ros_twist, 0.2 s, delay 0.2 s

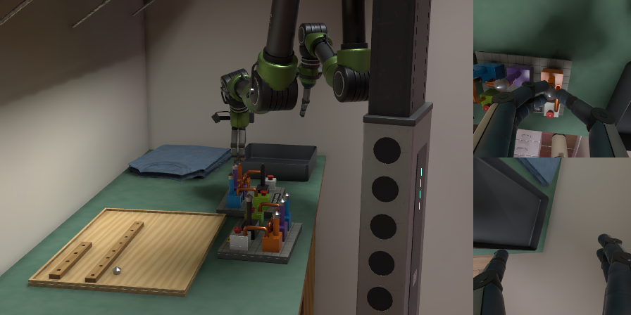R 320 -513 1094, 48 -57 -67, 43 -51 74, 126, tips 0 -75 146, 12 74 147, -12 74 147. L 393 -204 947, -1 4 -100, 25 -97 -4, 11, tips 0 14 145, 12 -13 146, -12 -14 146. Base. Camera -454 1718 1481, 39 -88 -25, -91 -41 0

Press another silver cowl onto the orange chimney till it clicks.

right_twist: {linear: {x: 0.000, y: 0.000, z: 0.000}, angular: {x: 0.00, y: 0.00, z: 0.00}}
right_gripper: {position: 0.126}
right_thumb: {thumb_x: 0.000, thumb_y: 0.000, thumb_z: 0.000}
right_index: {index_x: 0.000, index_y: 0.000, index_z: 0.000}
right_middle: {middle_x: 0.000, middle_y: 0.000, middle_z: 0.000}
left_twist: {linear: {x: 0.004, y: 0.000, z: -0.006}, angular: {x: 0.00, y: 0.00, z: 0.00}}
left_gripper: {position: 0.000}
left_thumb: {thumb_x: 0.000, thumb_y: 0.000, thumb_z: 0.000}
left_index: {index_x: 0.000, index_y: 0.000, index_z: 0.000}
left_middle: {middle_x: 0.000, middle_y: 0.000, middle_z: 0.000}
cmd_vel: {linear: {x: 0.000, y: 0.000}, angular: {z: 0.00}}
